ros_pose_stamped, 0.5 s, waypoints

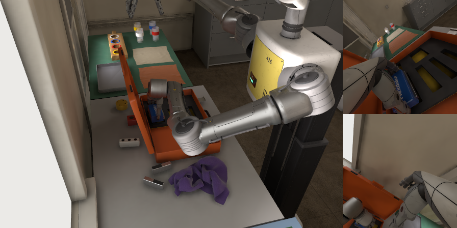R 510 -296 542, 0 0 -100, 100 0 0, 104, tips 9 -10 133, 25 112 135, 7 113 135, -11 113 131. L 483 -285 65, 0 -1 -100, -5 100 -1, 94, tips 10 4 134, 25 -107 136, 7 -107 135, -11 -107 131. Base. Camera 626 846 938, -15 -77 -62, -98 18 0
right_pose: {position: {x: 0.5104, y: -0.2964, z: 0.5421}, orientation: {x: -0.707, y: -0.707, z: 0.000, w: 0.002}}
right_gripper: {position: 0.1037}
right_thumb: {thumb_x: 0.0088, thumb_y: -0.0099, thumb_z: 0.1331}
right_index: {index_x: 0.0249, index_y: 0.1122, index_z: 0.1349}
right_middle: {middle_x: 0.0065, middle_y: 0.1127, middle_z: 0.1353}
right_ring: {ring_x: -0.0114, ring_y: 0.1131, ring_z: 0.1314}
left_pose: {position: {x: 0.4832, y: -0.2852, z: 0.0649}, orientation: {x: -0.025, y: 1.000, z: -0.005, w: 0.002}}
left_gripper: {position: 0.0943}
left_thumb: {thumb_x: 0.0097, thumb_y: 0.0035, thumb_z: 0.1341}
left_index: {index_x: 0.0248, index_y: -0.1070, index_z: 0.1355}
left_middle: {middle_x: 0.0065, middle_y: -0.1070, middle_z: 0.1354}
left_ring: {ring_x: -0.0109, ring_y: -0.1070, ring_z: 0.1309}
base: {forward: 0.0000, left: 0.0000, turn_left: 0.000}

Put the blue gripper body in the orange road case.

right_pose: {position: {x: 0.5102, y: -0.2964, z: 0.5421}, orientation: {x: -0.707, y: -0.707, z: 0.000, w: 0.001}}
left_pose: {position: {x: 0.4830, y: -0.2854, z: 0.0627}, orientation: {x: -0.025, y: 1.000, z: -0.006, w: 0.003}}
left_gripper: {position: 0.0798}
left_thumb: {thumb_x: 0.0117, thumb_y: -0.0444, thumb_z: 0.1310}
left_index: {index_x: 0.0236, index_y: -0.0796, index_z: 0.1377}
left_middle: {middle_x: 0.0062, middle_y: -0.0929, middle_z: 0.1355}
left_ring: {ring_x: -0.0110, ring_y: -0.0981, ring_z: 0.1318}
